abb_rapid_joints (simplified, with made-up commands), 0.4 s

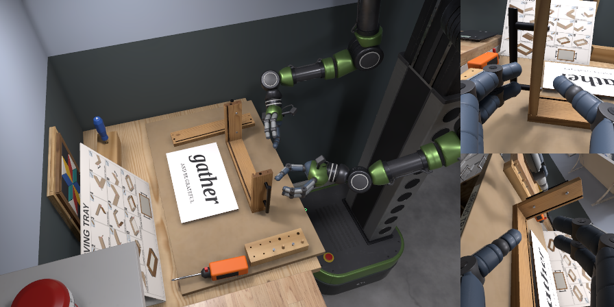R joints 12 -17 97 51 -87 -78, 394 -62 952, 38 92 -2, 30 -10 95, 34, tips 0 -26 146, 12 25 146, -12 25 147. L joints -13 -31 96 135 -34 -51, 437 137 973, 100 7 0, 7 -100 0, 34, tips 0 26 146, 12 -25 146, -12 -25 146. Torso joints 752. Base. Camera 769 755 1951, -17 -62 -77, -96 29 -3
T_ROB_R: MoveAbsJ [12.2,-17.2,96.5,50.9,-86.7,-77.7], v10, fine, tool0;
T_ROB_R: g_MoveTo 33.7;
T_ROB_R: Set_thumb [0.0,-26.0,145.9];
T_ROB_R: Set_index [11.5,24.8,146.3];
T_ROB_R: Set_middle [-11.5,24.9,146.7];
T_ROB_L: MoveAbsJ [-12.9,-31.0,95.6,135.1,-33.7,-50.7], v10, fine, tool0;
T_ROB_L: g_MoveTo 33.7;
T_ROB_L: Set_thumb [0.0,26.0,145.6];
T_ROB_L: Set_index [11.5,-24.7,146.4];
T_ROB_L: Set_middle [-11.5,-24.9,146.3];
Set_torso [752.1];
Set_base [0.0,0.0,0.0];

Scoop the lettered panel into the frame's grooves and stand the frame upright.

T_ROB_R: MoveAbsJ [12.6,-20.4,94.1,63.2,-77.9,-68.0], v150, fine, tool0;
T_ROB_R: g_MoveTo 33.6;
T_ROB_R: Set_thumb [0.0,-25.9,146.0];
T_ROB_R: Set_index [11.5,24.7,147.1];
T_ROB_R: Set_middle [-11.5,24.7,146.5];
T_ROB_L: g_MoveTo 34.2;
T_ROB_L: Set_thumb [0.0,26.6,145.8];
T_ROB_L: Set_index [11.5,-24.6,147.2];
T_ROB_L: Set_middle [-11.5,-24.8,147.1];
Set_base [0.1,0.1,0.0];
